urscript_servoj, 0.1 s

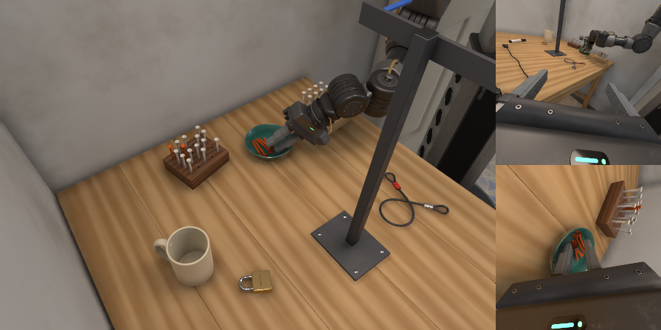R joints -6 8 16 90 51 -48 -85, 350 -606 40, 19 -71 -67, 28 -62 73, 22. L joints 50 31 -114 60 29 59 -116, 467 108 123, -9 -99 -7, -100 9 4, 110. Torso joints 910. Camera 983 -505 683, -64 -18 -75, -23 97 -3
servoj([-0.1041, 0.1320, 0.2816, 1.5703, 0.8943, -0.8309, -1.4820]) # right
rq_move(203) # right
servoj([0.8667, 0.5386, -1.9939, 1.0530, 0.5050, 1.0384, -2.0186]) # left
rq_move(0) # left
set_torso([0.910])

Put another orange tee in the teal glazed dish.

servoj([-0.0930, 0.1033, 0.3585, 1.6392, 0.8592, -0.8191, -1.3343]) # right
